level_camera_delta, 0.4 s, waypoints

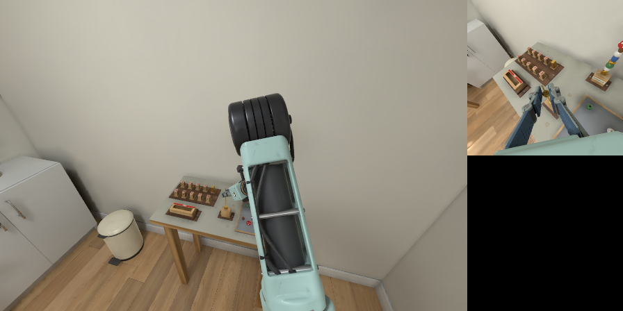R -35 589 624, -49 67 55, 76 1 66, 18. Base. Camera 754, 0 52 85, 100 0 0

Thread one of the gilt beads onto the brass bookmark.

R501566500500500500496 B500500500
